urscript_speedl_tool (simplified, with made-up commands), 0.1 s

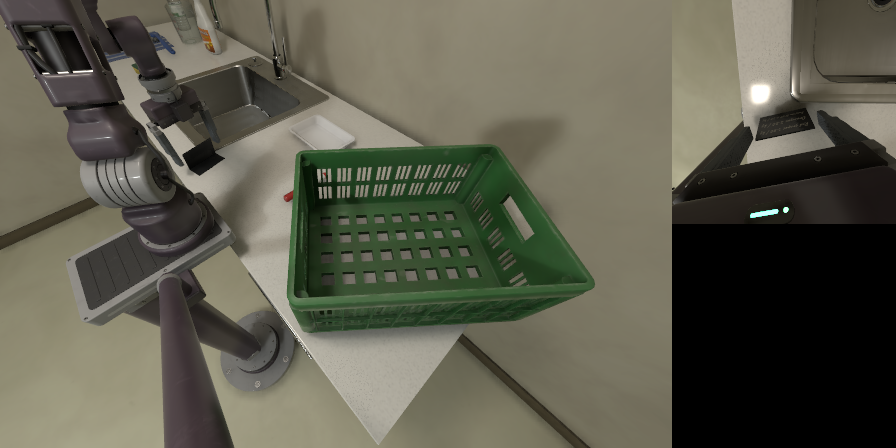R -381 418 553, 1 100 0, 56 0 83, 110. Camera 466, 0 81 58, 100 0 0

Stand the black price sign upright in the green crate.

speedl(in_tool([-0.002, -0.001, 0.032, 0.00, 0.00, 0.00]), a=5)
rq_move(21)
